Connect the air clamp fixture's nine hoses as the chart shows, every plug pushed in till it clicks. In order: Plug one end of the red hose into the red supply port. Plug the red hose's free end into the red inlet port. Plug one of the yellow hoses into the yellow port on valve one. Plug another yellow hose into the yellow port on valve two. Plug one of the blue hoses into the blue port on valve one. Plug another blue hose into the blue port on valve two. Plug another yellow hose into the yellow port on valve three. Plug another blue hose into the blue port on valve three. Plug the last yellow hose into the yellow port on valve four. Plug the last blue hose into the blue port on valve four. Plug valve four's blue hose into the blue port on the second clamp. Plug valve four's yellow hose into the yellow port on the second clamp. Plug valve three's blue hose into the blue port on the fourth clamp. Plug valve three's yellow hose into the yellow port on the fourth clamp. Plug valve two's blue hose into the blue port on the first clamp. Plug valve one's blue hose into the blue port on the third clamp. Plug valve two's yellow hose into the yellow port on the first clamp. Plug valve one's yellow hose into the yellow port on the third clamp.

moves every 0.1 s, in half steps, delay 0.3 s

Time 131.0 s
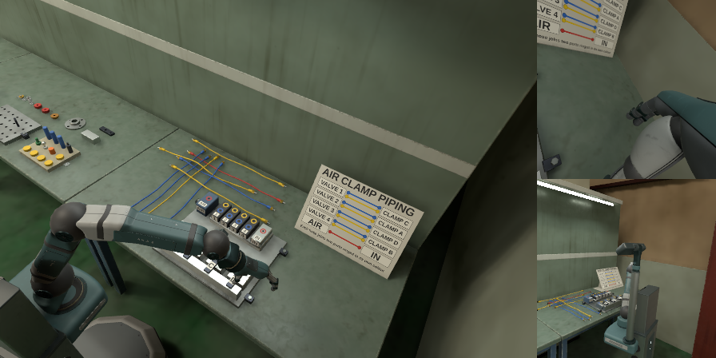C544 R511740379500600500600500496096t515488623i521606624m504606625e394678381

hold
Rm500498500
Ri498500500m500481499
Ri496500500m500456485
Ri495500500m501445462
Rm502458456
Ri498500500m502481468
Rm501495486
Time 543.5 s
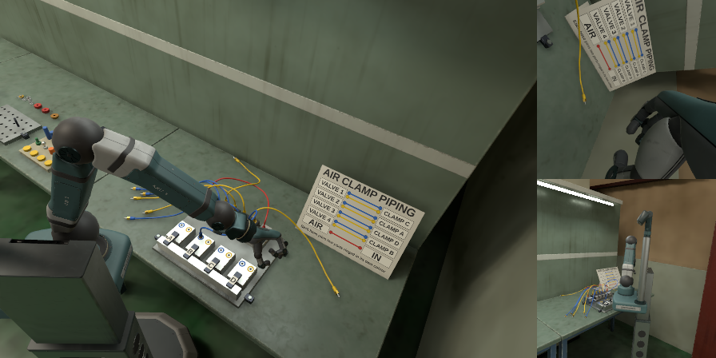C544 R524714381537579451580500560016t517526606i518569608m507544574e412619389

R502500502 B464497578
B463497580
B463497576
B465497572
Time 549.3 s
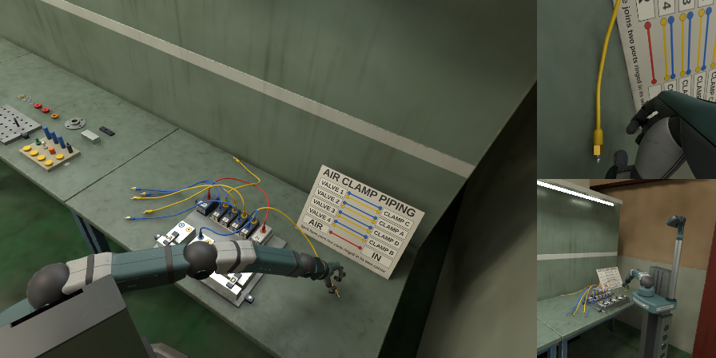C544 R590781402550579465557500582016t517526606i518569608m507544574e472701372

hold
R500500500
R500512500
R500532500
R500544500
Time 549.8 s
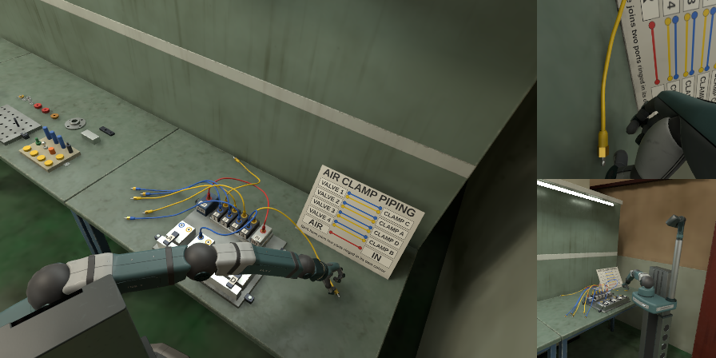C544 R590782402551579465557500582016t517526606i518569608m507544574e472702372

R500540500
R500526500
R500510500
hold
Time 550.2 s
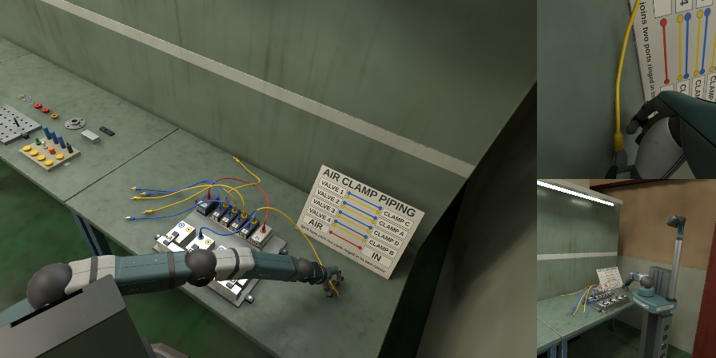C544 R590789402551579465557500582016t517526606i518569608m507544574e472709372

hold
R500502500i499500500
R500498500t500505500i500495500
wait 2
Ri500495500
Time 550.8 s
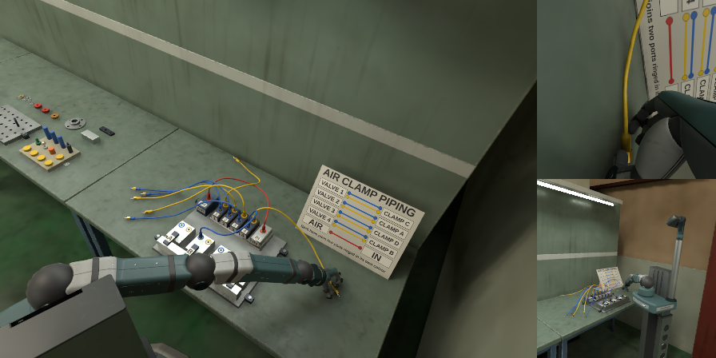C544 R590791402551579465557500582015t517525606i517568607m507544574e471714372

Rt500501500
Rt500502500i500495500
Rt500503500i500495500
Rt500499500i500499500
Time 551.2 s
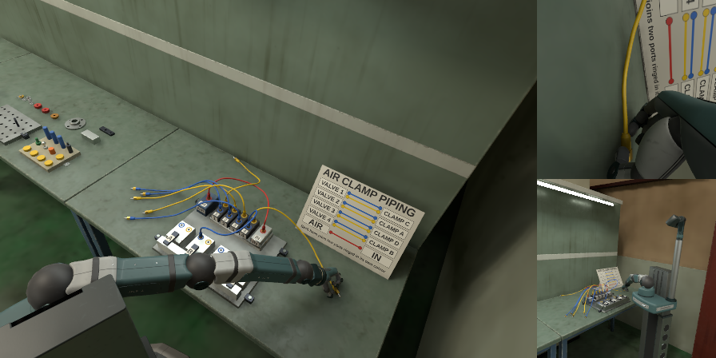C544 R590791402551579465557500582008t517530606i518563608m507544574e471714372

Rt501502499i501498499m500500499
Rt501504497i501496497m500500497
Rt501508497i501493497
Ri501494497m500500497
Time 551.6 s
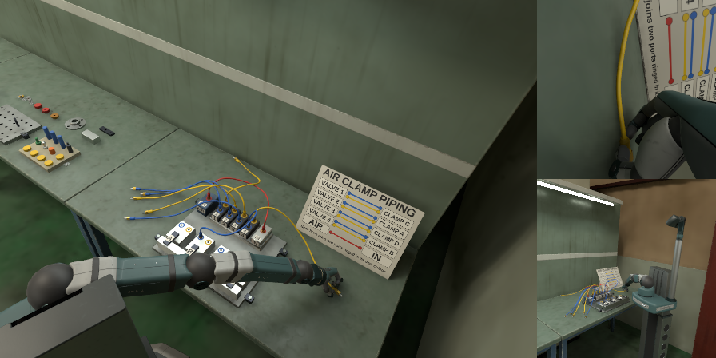C544 R590791402551579465557500582005t517532607i518559608m507544574e471714372

Ri501494498m500500497
Rt500507497m500500497
Rm500500497
Ri501493497m500500497
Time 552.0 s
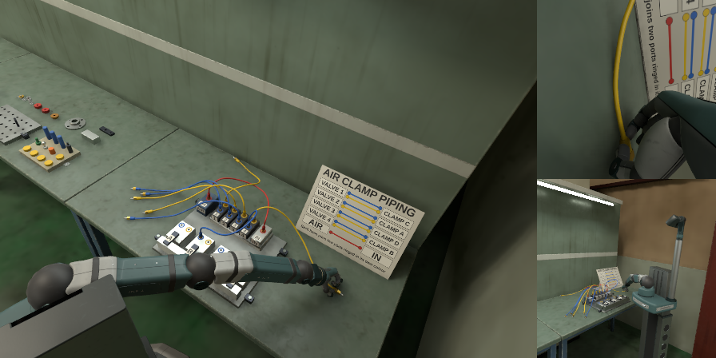C544 R590791402551579465557500582002t518533606i519557607m507544571e471714372

hold
Rm500500497
R498498501
hold
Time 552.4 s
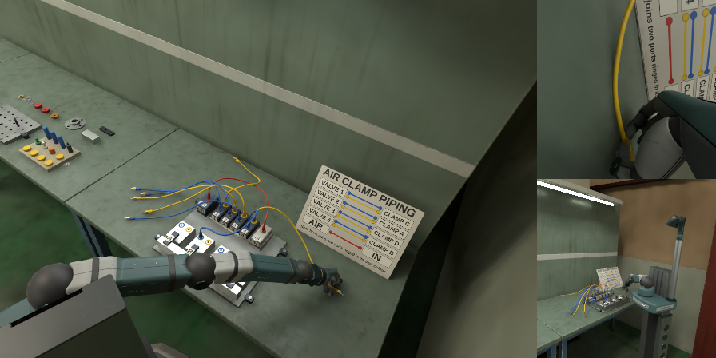C544 R590791402551579465557500582002t518534606i519557608m507544567e471714372

Rm500501498
hold
hold
R500476500t501512493i502489493m500500501
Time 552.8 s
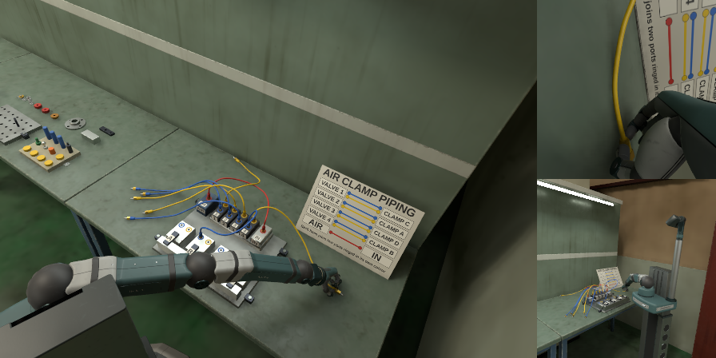C544 R590790402551579465557500582002t518534607i518557608m507544564e471713372

R500452500t502519488i504483488
R495430503504504500500t503521487i505481487
R489422504510508501500t503522486i505480487
R481428506518514503500m500500499
R473444509525518504500
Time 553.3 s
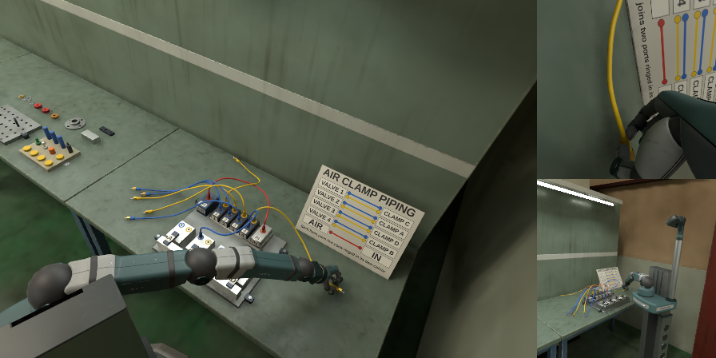C544 R590785402551579465557500582002t518534607i518557607m507545563e472706372

R469456511528520505500
R468462512531520505500
R469464511531520505500
R468464509530520504500t501523484
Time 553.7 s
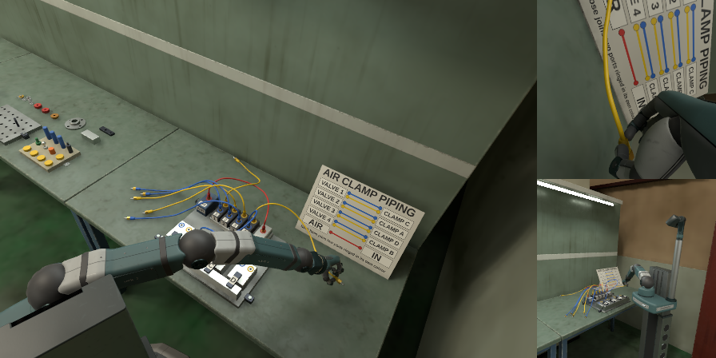C544 R586771404547583471564490576002t519533608i519556608m507545563e471686372

R468464509530520504500
R469464511531520505500
R469464511531520505500
R468464509531518505500
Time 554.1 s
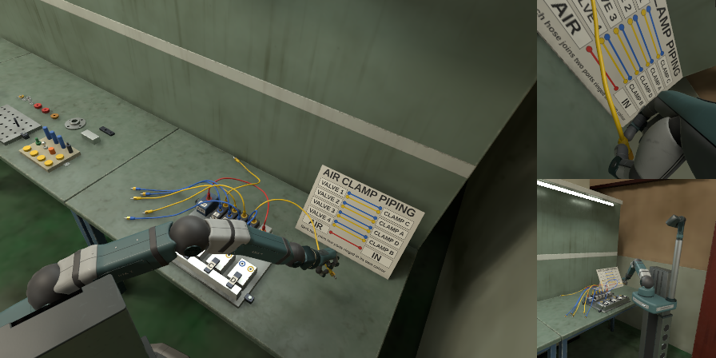C544 R579763407541590485575476561002t519533608i519556608m507545563e467672372

R468464509531518505500
R468464509531518505500
R469466511531516505500
R469466511531516505500
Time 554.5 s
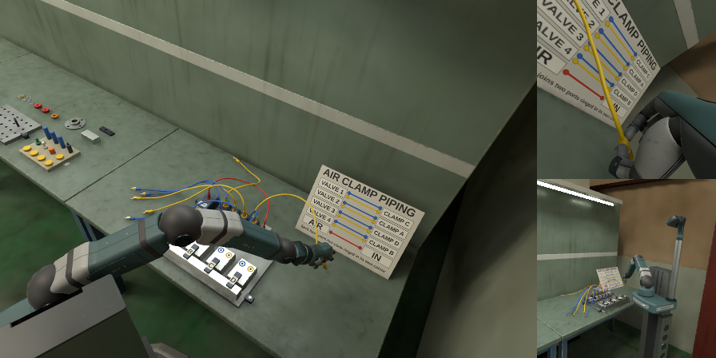C544 R572755409537593501584466542002t519533608i519556608m507545563e463662372

R467466510531516505500
R467466510532516507500
R468466512532516507500
R469466511532516507500
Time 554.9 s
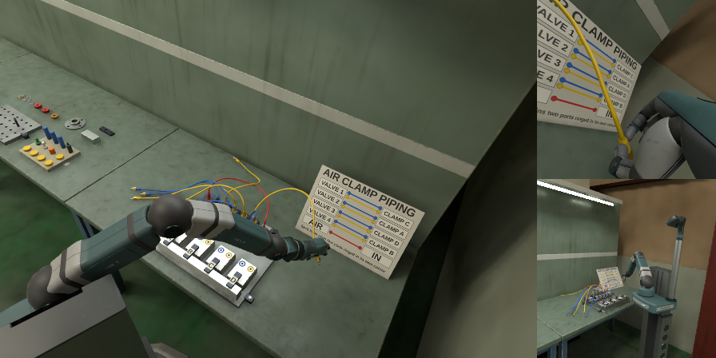C544 R565747412535592518590462522002t519533608i519556608m507545563e458653371

R468466509532514507500
R467466510533514504500
R468466512533514506500
R468468512532514507500
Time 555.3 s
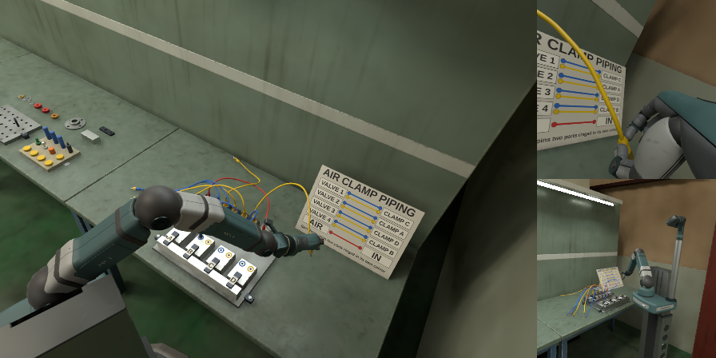C544 R558740415534587536593464501002t519533608i519556608m507545563e452646370

R468468512532512507500
R468468512532512507500
R465468511533512509500
R461468513534512508500t501523483i504482488
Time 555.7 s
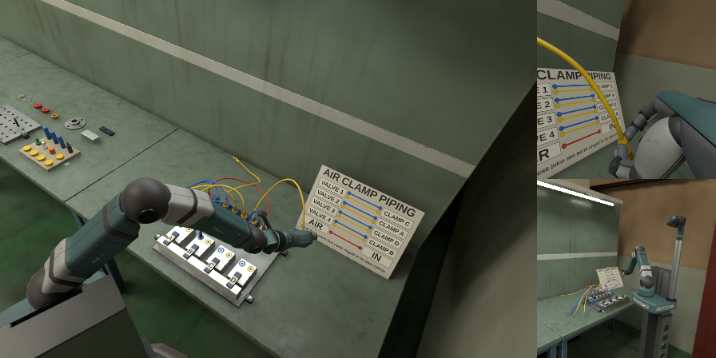C544 R551733417535579551594469485002t519533608i519556608m507545563e447640369

R446470519534508508500
R430474526533504509500
R417484532525500507500
R405494536517494506500
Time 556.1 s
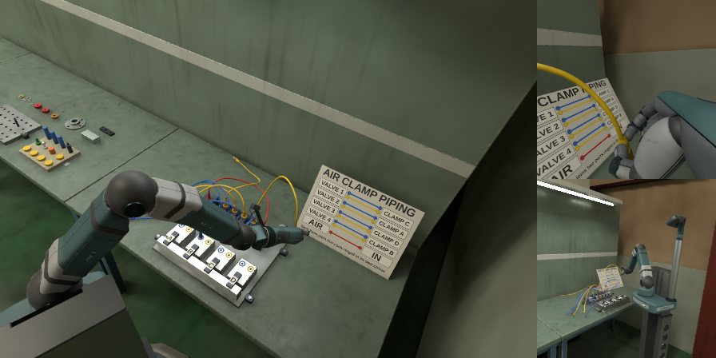C544 R543724421536564568593482468002t519533608i519556608m507545563e441635369

R400502539509490504500
R400508539503486501500
R400512539500484500500
R398514540500482500500
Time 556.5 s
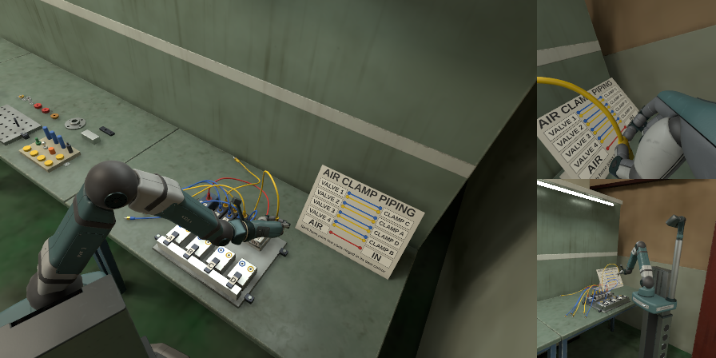C544 R525720427533551579593494465002t519534608i519556608m507545563e432629369

R399512542500482500500
R401516541498480501500
R401526536496480500500
R405538531489478502500
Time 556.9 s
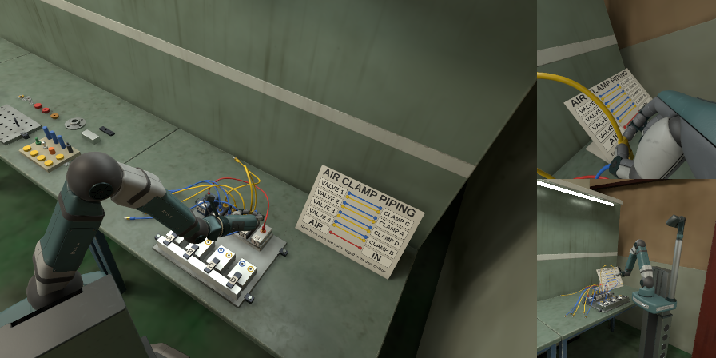C544 R504722434524550583597494475002t519534608i519556608m507545563e424625370

R414554524482478501500
R427570514475478501500
R444580507473480502500
R458582503478484501500
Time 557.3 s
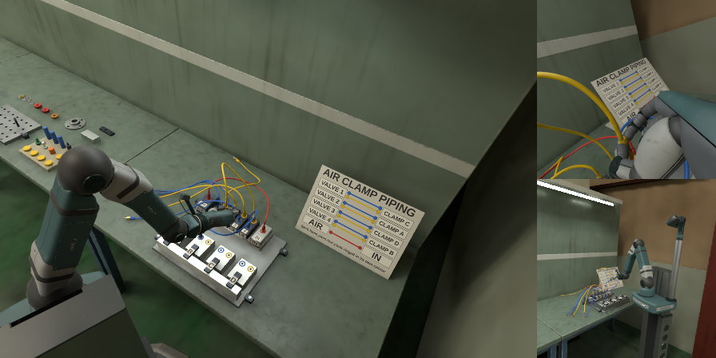C544 R483728441512553584599494490002t519534608i519556608m507545563e419624373

R470582501482488501500
R479578500487492501500
R488572502493494500500t500523482
R494568501
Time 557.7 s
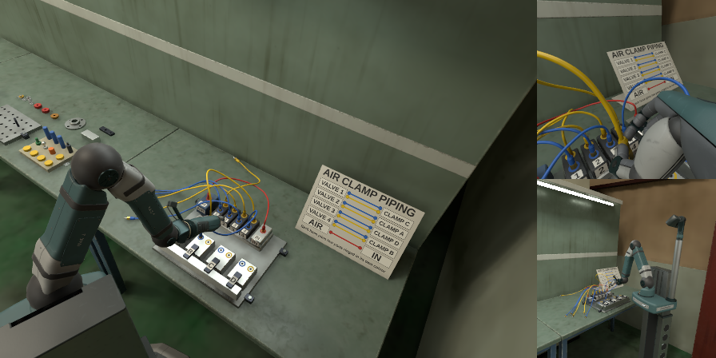C544 R470745442501567574600494504002t519534608i519556608m507545563e423629381

R497558499
R500544500t503524484i505478485
R500526500
R500510500
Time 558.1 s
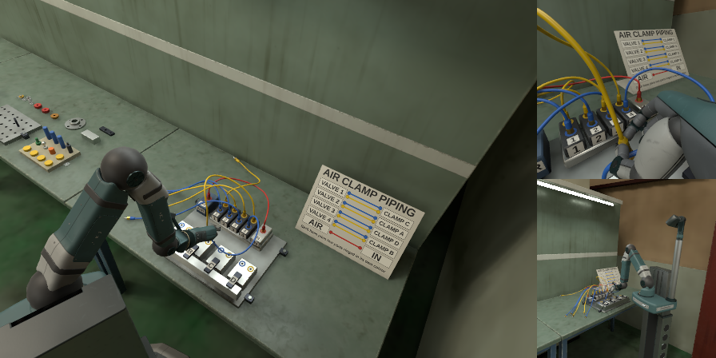C544 R467761442498572569599494509002t518534607i519557608m507545563e432640392

Rt506522486i505476483
hold
hold
hold
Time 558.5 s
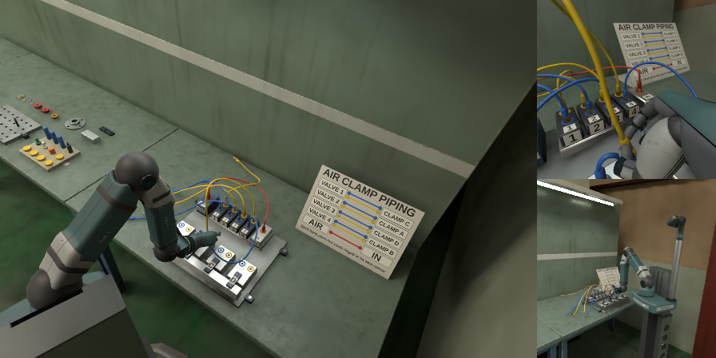C544 R467767442497572569599495509001t515536606i518558610m507545563e435645395

hold
hold
hold
R500502500506504503500
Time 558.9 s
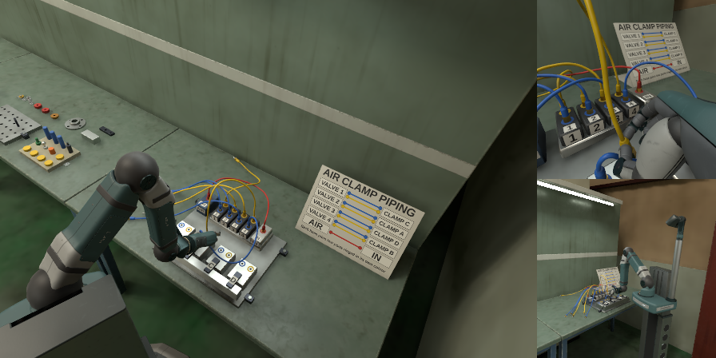C544 R467767442497572569599495509001t515535607i519557610m507545563e435645395

R500504500513508506500
R502508499519512510500
R502510499522514510500
R503508501519512510500
